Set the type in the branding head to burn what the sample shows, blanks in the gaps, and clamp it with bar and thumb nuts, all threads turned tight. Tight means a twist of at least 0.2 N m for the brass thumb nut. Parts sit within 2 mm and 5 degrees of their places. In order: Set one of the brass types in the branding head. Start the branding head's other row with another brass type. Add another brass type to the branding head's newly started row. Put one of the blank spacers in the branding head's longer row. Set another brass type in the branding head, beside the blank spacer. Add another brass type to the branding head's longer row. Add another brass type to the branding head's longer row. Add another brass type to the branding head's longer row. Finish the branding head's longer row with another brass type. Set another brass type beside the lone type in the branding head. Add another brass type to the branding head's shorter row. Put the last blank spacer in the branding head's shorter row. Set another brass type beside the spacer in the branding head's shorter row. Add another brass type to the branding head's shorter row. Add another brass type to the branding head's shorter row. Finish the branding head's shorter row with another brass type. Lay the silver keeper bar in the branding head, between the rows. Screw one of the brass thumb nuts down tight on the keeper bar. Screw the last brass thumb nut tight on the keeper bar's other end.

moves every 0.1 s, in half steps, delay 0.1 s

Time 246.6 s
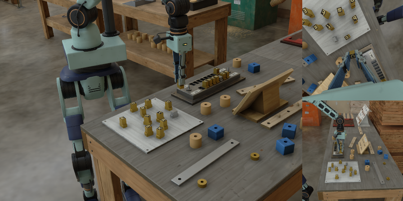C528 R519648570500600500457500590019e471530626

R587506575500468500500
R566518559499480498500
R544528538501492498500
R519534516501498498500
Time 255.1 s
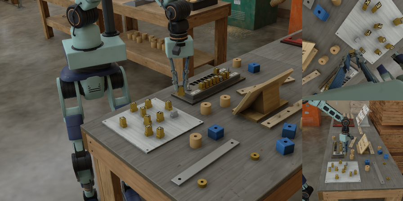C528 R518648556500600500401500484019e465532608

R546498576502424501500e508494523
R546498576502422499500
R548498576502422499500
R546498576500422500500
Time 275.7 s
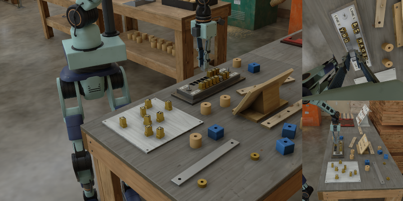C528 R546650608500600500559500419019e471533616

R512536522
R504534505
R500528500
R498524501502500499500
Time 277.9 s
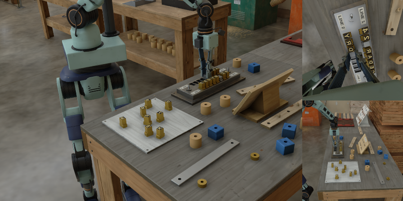C528 R548664613502600498563498422019e479540617

hold
hold
R500504500500500500510
R502500499500500500508
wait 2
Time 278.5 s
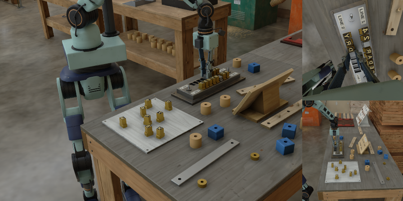C528 R549664613501600499563498422026e479540617

R498500501
hold
hold
hold
R500492500
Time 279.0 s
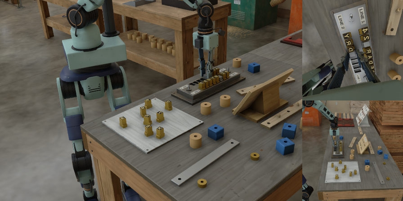C528 R548664613502600499563498422027e479540617

R500484500
R500472500
R495464497500502500500
R474462480500512500500
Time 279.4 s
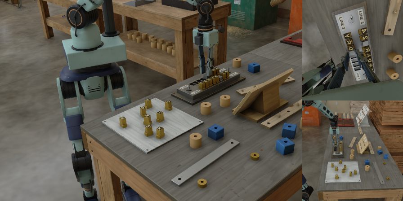C528 R548659613502600499563498422027e477538618

R448470461500524500500
R427482446500542500500
R416494438501560502500
R412500435502568501500
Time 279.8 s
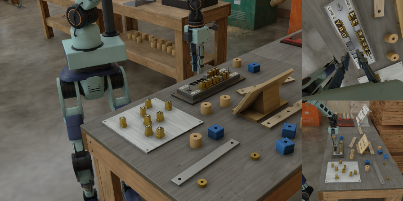C528 R536654604502600498542497409027e469531617

R411500433502570501500
R412500435501570502500
R410500436501572502500
R412500435502570501500
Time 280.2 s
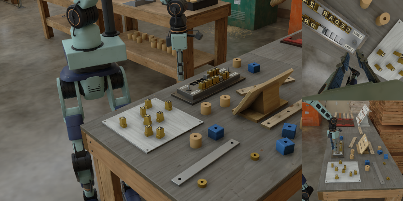C528 R517654590500600499490499401027e459525616

R411500433501570502500
R409500434501570502500
R412500435500568500500
R417508440500558500500
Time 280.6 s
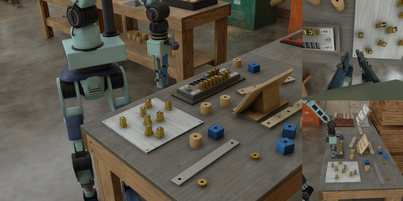C528 R497654575500600500440500420027e451521615

R430516449500544500500
R456526469501526502500e504508484
R477530484e515512486
R492522494
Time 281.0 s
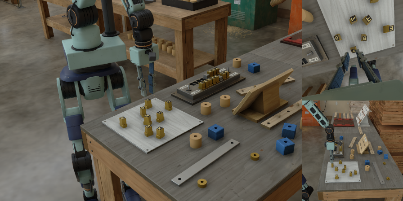C528 R484658566500600500420500440027e448522611

R498510499498500501500
hold
hold
hold
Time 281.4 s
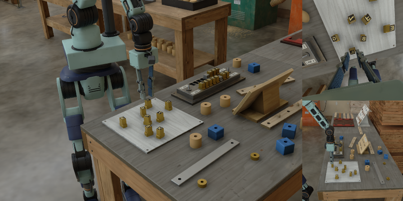C528 R484660566500600500420500440027e450523610

hold
R500512500
R502524499500498500500
R502530499
R500526500
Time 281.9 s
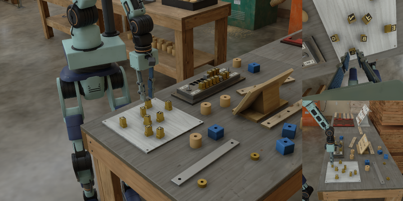C528 R484663566500600500420500440027e451524609

R501516502
R501508502
hold
hold
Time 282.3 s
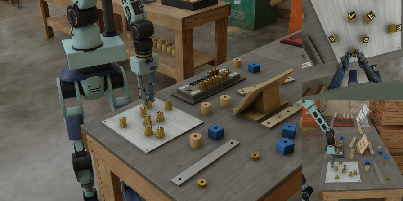C528 R484667566500600500421500439027e453526607

R500500500500500500486
hold
hold
hold
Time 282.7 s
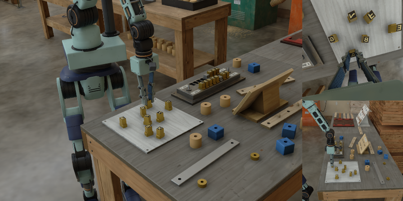C528 R484667566500600500421500439020e453526607

hold
R500500500500500500492
hold
hold
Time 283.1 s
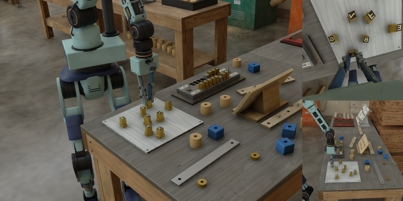C528 R484667566500600500421500439019e453526607

R500490500
R500478500
R500458500
R502442501500498500500
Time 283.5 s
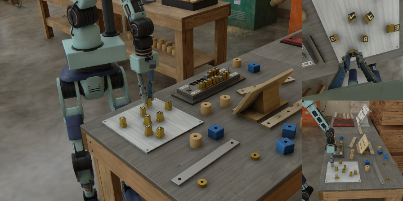C528 R484664566500600500421500439019e452525608

R518430512502486499500
R539432527502470499500
R564454544500450500500
R583480560500432500500
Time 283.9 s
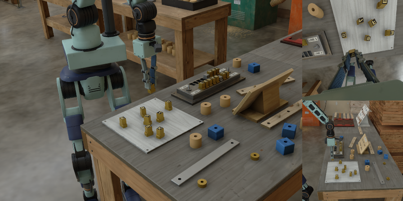C528 R489650570500600500431500427019e446519615

R595494567500424500500
R595496567500424500500
R596498569500424500500
R593500568500426500500
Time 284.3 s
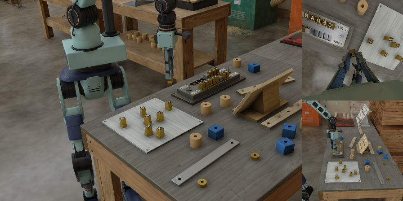C528 R510648584499600500481500402019e451521617

R596498569501424498500
R593498568501426498500
R591500568501426498500
R589504567499432498500
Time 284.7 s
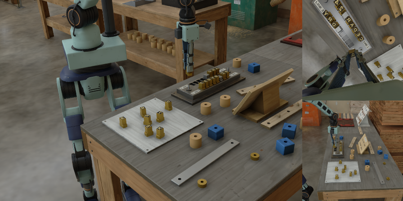C528 R530648599499600500537500407019e461526617

R570516551499454498500
R547530535501478498500
R523536516501492498500
R507534504
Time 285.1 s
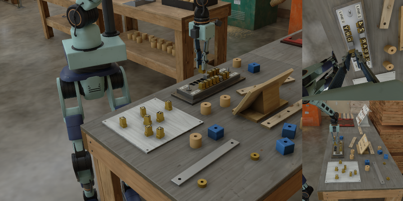C528 R544653609500600500563500422019e471533617

R500528500
R498522501
R498514501
hold
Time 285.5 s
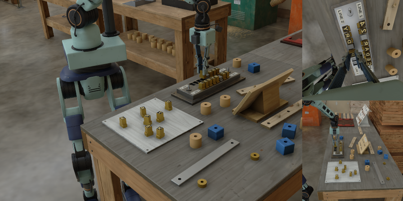C528 R544659609500600500563500423019e474536616

hold
hold
R500500500
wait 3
R500502500
R502506499
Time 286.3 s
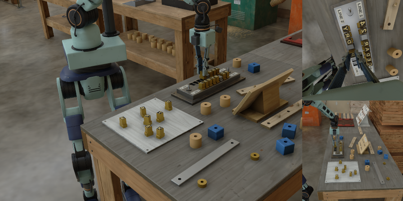C528 R544659609500600500563500422019e474536616

R502510499
R500510500
R498510501
R500510500
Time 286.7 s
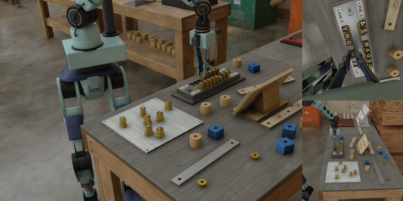C528 R544661609500600500563500422019e475537616

R500512500
R500508500
R500506500
hold
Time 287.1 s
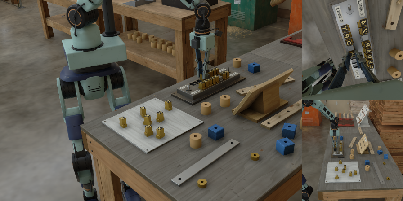C528 R544663609500600500563500422019e476538615

hold
R500502500500500500510
R500500500500500500508
hold
hold
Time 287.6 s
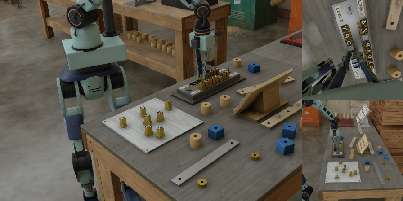C528 R544663609500600500563500422026e476538615

hold
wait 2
R500494500
R500484500
R500472500
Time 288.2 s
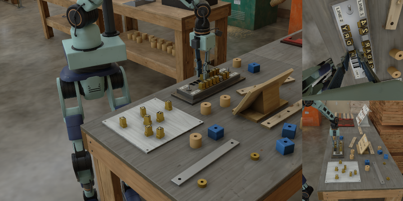C528 R544662609500600500563500422027e476538615

R496464495500502500500
R478466465500508500500
R456476431501518502500
R440488404501538502500
